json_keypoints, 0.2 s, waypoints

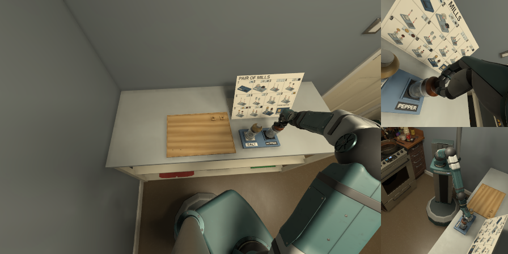R 613 340 182, 15 -14 -98, 69 72 0, 19, tips 14 28 125, 24 61 125, 7 63 125. Base. Head 62 62. Camera -30 230 885, 22 42 -88, 88 -47 0
{"arm": {"points": [595.3, 356.7, 299.3, 599.4, 326.4, 181.7, 626.2, 354.2, 181.8], "thumb": [14.4, 28.4, 124.5], "index": [23.8, 61.5, 125.4], "middle": [6.9, 62.7, 125.3]}, "base": [0.0, 0.0, 0.000], "head": [1.083, 1.081]}

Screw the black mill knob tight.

{"arm": {"points": [612.9, 339.3, 302.2, 602.8, 333.0, 182.2, 623.4, 345.1, 182.2], "thumb": [16.0, 36.4, 122.6], "index": [23.1, 57.5, 124.4], "middle": [6.6, 59.1, 124.2]}}
